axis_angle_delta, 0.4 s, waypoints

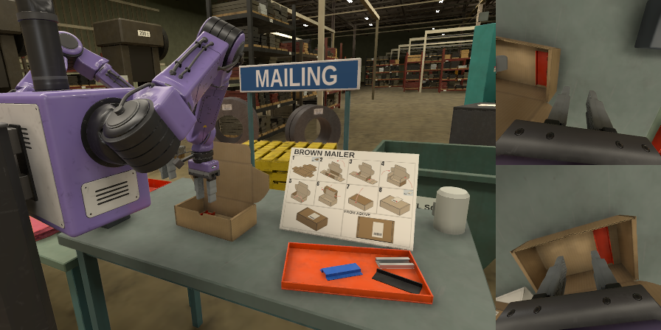R 442 -13 112, 0 0 -100, 5 100 0, 44. L 456 178 153, 0 -10 -99, -3 99 -10, 30. Base. Camera -247 -694 476, 78 57 -27, 58 -81 -4

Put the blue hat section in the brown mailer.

right position: 0.3 -16.4 -0.2; rotation: -0.02 0.01 -1.00 14.3; gripper: 4.3
left position: 0.0 0.0 0.0; rotation: 0.89 -0.45 0.00 0.1
base: 0.0 0.0 0.0
